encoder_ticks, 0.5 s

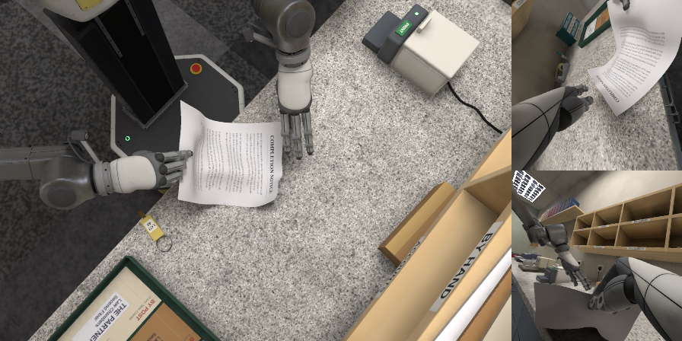R joints -21 56 -36 128 -9 9 59, 363 -162 126, 25 71 -66, 68 35 64, 0, tips 17 43 136, 19 55 135, 7 48 68, -11 47 60. L joints 53 49 -92 134 17 -71 53, 455 89 77, 10 26 -96, -63 77 14, 40, tips 30 -105 101, 29 -155 105, 5 -166 110, -19 -157 105. Torso joints 849. Camera 623 -233 953, -15 17 -97, 75 66 -1
1814,2685,1640,3509,1941,2147,2718,0,17,43,136,19,55,135,7,48,68,-11,47,60,2656,2607,996,3573,2244,1238,2655,40,30,-105,101,29,-155,105,5,-166,110,-19,-157,105,849

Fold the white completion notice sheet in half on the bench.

1813,2684,1640,3510,1941,2147,2717,0,19,61,130,20,41,130,7,48,68,-11,47,60,2685,2425,1000,3499,2267,1142,2697,40,31,-105,101,29,-155,105,5,-165,111,-19,-157,105,849
